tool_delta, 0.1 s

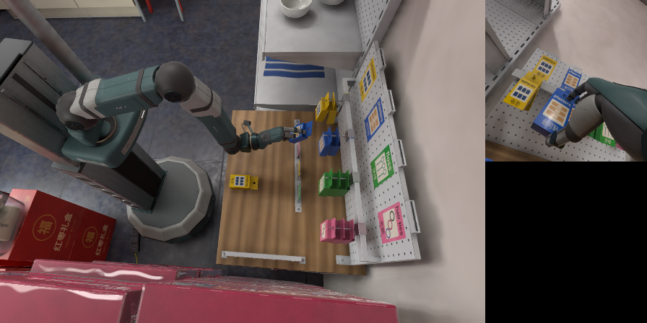R 136 818 466, 88 44 15, 47 -86 -22, 52, tips 15 -1 124, 16 90 126, 7 44 65. Base. Camera 981, -7 91 41, 100 7 0

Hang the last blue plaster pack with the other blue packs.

R472530507472500496485t500505501i499495501m500500500 B500500500
